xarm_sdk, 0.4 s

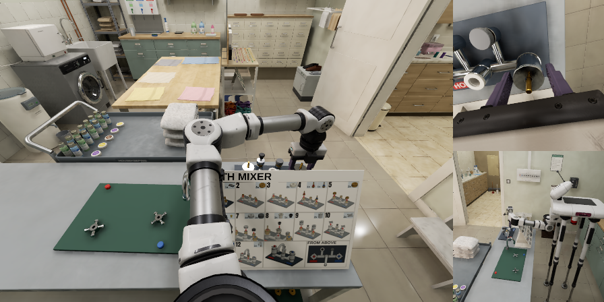R 716 -285 956, -1 -1 -100, 2 -100 0, 59. Base. Camera 254 0 1461, 75 0 -66, 0 -100 0
arm.set_servo_cartesian([716.0, -284.8, 955.8, 179.7, 0.4, 0.9])
arm.set_gripper_position(459)
base.move(0.0, 0.0, 0.0)

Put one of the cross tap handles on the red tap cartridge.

arm.set_servo_cartesian([712.1, -267.4, 1038.0, 179.7, 0.4, 0.9])
base.move(0.1, 0.0, 0.0)
